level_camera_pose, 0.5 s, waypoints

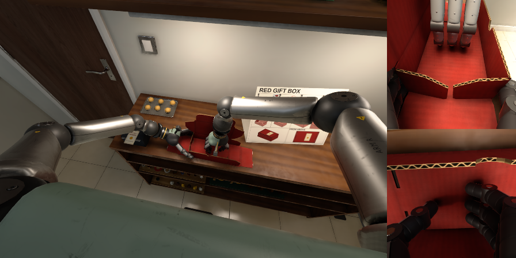R 117 686 353, 0 100 2, -98 0 18, 34, tips 0 -27 145, 23 26 146, 0 25 146, -23 26 146. L -2 676 373, 89 43 -15, -18 2 -98, 117, tips 0 70 147, 23 -68 147, 0 -65 147, -23 -66 147. Base. Head 11 55. Camera 707, 0 82 57, 100 0 0
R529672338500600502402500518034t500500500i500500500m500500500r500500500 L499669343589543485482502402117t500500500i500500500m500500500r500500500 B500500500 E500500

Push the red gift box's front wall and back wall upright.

R530675338501600503402501519034t500501500i500506503m500499500r500500501 L501669343589543484482500402103t500492502i500502500m500510501r500514502 E499499
